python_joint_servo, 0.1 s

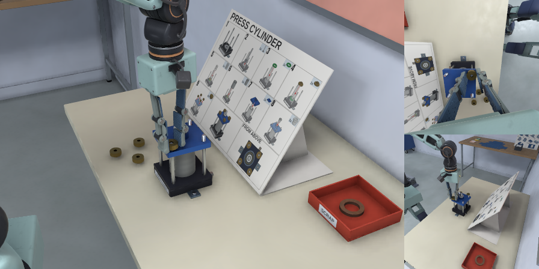R joints -31 11 7 109 -2 60 102, 367 258 940, 0 0 -100, -89 -45 0, 27. Torso joints 246. Base. Camera 256 -565 1474, 17 83 -54, 98 -21 -1
arm.servo_j([-0.542, 0.198, 0.127, 1.902, -0.031, 1.041, 1.788])
arm.gripper.move(0.027)
torso.move(0.246)
base.move(0.000, 0.000, 0.000)

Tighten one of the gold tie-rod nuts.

arm.servo_j([-0.578, 0.197, 0.083, 1.903, -0.012, 1.039, 2.162])
arm.gripper.move(0.037)
